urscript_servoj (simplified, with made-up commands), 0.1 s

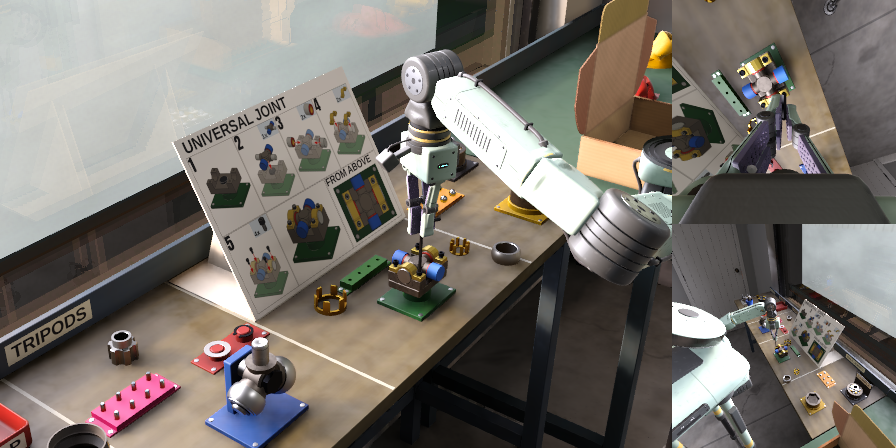R joints -74 107 65 112 -116 -106 97, 614 96 166, 0 0 -100, -61 79 0, 4. Torso joints 619. Base. Camera 497 1368 876, 17 -86 -49, -98 -20 0
servoj([-1.2912, 1.8736, 1.1283, 1.9491, -2.0305, -1.8418, 1.6978])
rq_move(247)
set_torso([0.619])
set_base([0.000, 0.000, 0.0000])

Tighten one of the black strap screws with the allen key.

servoj([-1.2925, 1.8685, 1.1236, 1.9463, -2.0287, -1.8493, 2.1978])
rq_move(255)
set_torso([0.618])
